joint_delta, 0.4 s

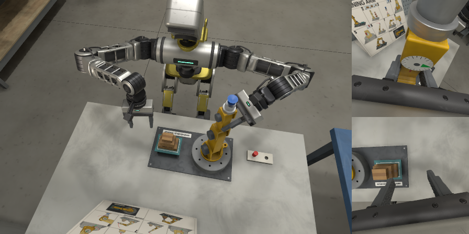R joints 117 36 -90 98 -78 95 53, 461 -135 240, 23 2 -97, 16 -99 2, 70. L joints 112 65 -78 103 -57 62 -16, 465 172 351, 43 -73 -53, -86 -50 0, 36. Torso joints 247. Base. Camera 809 73 973, -48 -9 -87, -16 99 -1

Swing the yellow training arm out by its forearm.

R500500500501499499501500 L566518456606313461779490
